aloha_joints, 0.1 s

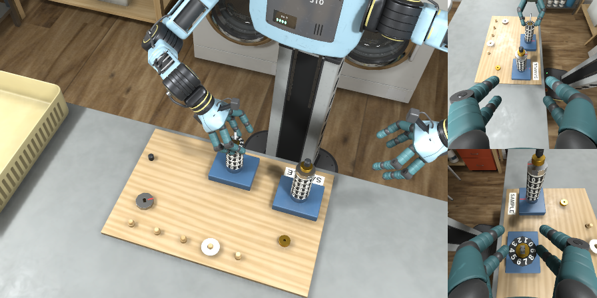R joints 44 28 -40 103 83 -89 45, 447 -17 158, -10 65 -76, 99 15 0, 53, tips 19 -35 131, 19 34 131, -19 29 130, -19 -29 130. L joints 114 89 -100 103 -50 84 -153, 425 319 279, 11 -65 -75, -99 -17 0, 71, tips 19 44 131, 19 -44 131, -19 -44 131, -19 44 131. Torso joints 731. Camera 1116 266 1111, -53 -26 -81, -44 90 0
[1.982, 1.547, -1.752, 1.802, -0.867, 1.465, -2.673, 0.64, 0.019, 0.044, 0.131, 0.019, -0.044, 0.131, -0.019, -0.044, 0.131, -0.019, 0.044, 0.131, 0.771, 0.495, -0.695, 1.792, 1.454, -1.546, 0.793, 0.48, 0.019, -0.035, 0.131, 0.019, 0.034, 0.131, -0.019, 0.029, 0.130, -0.019, -0.029, 0.130, 0.731]

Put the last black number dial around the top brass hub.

[1.982, 1.547, -1.752, 1.802, -0.867, 1.466, -2.673, 0.64, 0.019, 0.044, 0.131, 0.019, -0.044, 0.130, -0.019, -0.043, 0.132, -0.019, 0.043, 0.132, 0.780, 0.488, -0.697, 1.788, 1.457, -1.553, 0.794, 0.76, 0.019, -0.050, 0.131, 0.019, 0.051, 0.131, -0.019, 0.046, 0.131, -0.019, -0.047, 0.131, 0.731]
